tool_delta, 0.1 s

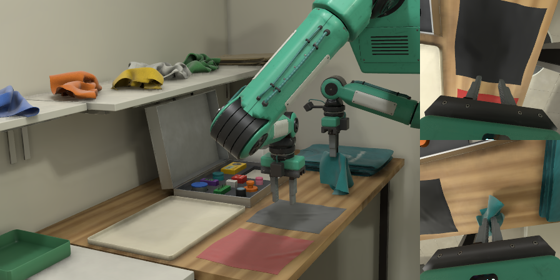R 377 459 1833, 0 100 -1, 49 0 87, 8. L 181 509 1543, 3 100 7, 85 1 -52, 40. Base. Camera 585, -1 21 98, 100 4 0

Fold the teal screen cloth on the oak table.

R500500500500500500499 B500500500
